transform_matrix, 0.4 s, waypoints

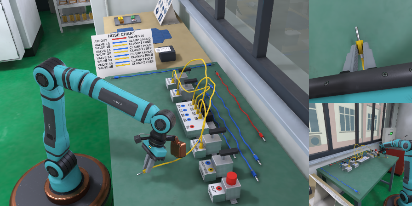R 652 -139 50, -27 -33 -91, -77 64 -1, 13. Base. Camera 1058 -992 1001, -32 77 -55, 94 34 -7
matrix: -0.583 -0.767 -0.266 0.652 -0.693 0.641 -0.329 -0.139 0.423 -0.007 -0.906 0.050; gripper: 0.013
base: 0.000 0.000 0.000

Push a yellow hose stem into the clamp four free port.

matrix: -0.683 -0.728 0.049 0.724 -0.730 0.684 -0.009 -0.098 -0.027 -0.042 -0.999 0.169; gripper: 0.000
